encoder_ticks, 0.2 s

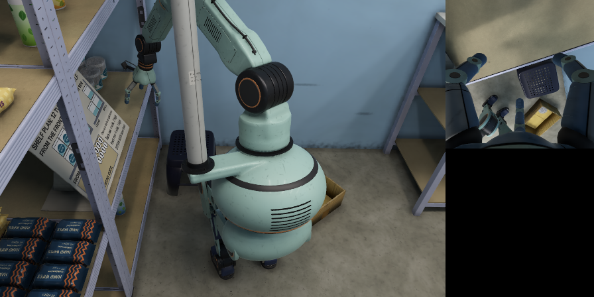R joints -26 45 86 3 25 88, 532 299 534, 12 20 -97, 42 -90 -13, 120, tips 0 -68 147, 59 34 147, -59 34 146. Torso joints 22. Base. Camera -793 362 1393, 71 -23 -66, -29 -96 2
1756,2556,3027,2084,2337,3044,120,0,-68,147,59,34,147,-59,34,146,22,0,0,2048

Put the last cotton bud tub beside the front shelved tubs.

1815,2572,3055,2127,2331,3002,121,0,-68,147,59,34,146,-59,34,146,22,0,0,2048
